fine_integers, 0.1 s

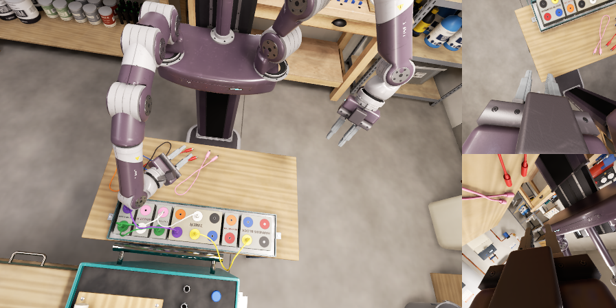R 374 -81 128, -81 53 -26, -58 -69 44, 26. L 342 384 296, 39 -22 -89, -52 -85 -2, 30. Base. Camera 706 28 873, -42 6 -90, -8 99 11
37410,-8065,12850,-21148,12172,18735,2624,34229,38422,29555,28400,-8083,6799,3004,0,0,0

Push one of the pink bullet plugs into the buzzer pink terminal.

37648,-5431,11139,-24199,8142,16774,2624,34162,38441,29544,28399,-8079,6790,3004,-1,1,1
